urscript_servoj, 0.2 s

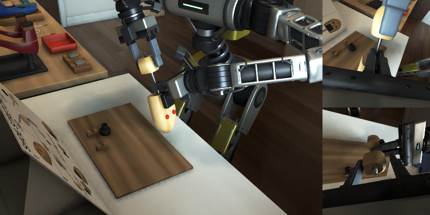R joints 105 23 -88 107 -70 70 -101, 361 47 984, -3 40 -91, -8 91 40, 60. L joints 92 68 -107 125 144 -28 109, 360 74 925, 8 -91 -41, -100 -8 0, 7. Torso joints 323. Base. Camera 1029 693 1418, -63 -57 -53, -67 74 0
servoj([1.8402, 0.4049, -1.5378, 1.8665, -1.2147, 1.2204, -1.7656]) # right
rq_move(116) # right
servoj([1.6027, 1.1863, -1.8628, 2.1882, 2.5130, -0.4877, 1.8991]) # left
rq_move(239) # left
set_torso([0.323])
set_base([0.000, 0.000, 0.0000])

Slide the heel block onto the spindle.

servoj([1.8571, 0.4186, -1.5159, 1.8601, -1.1886, 1.2481, -1.7757]) # right
servoj([1.6039, 1.1873, -1.8622, 2.1894, 2.5134, -0.4881, 1.8996]) # left
rq_move(254) # left
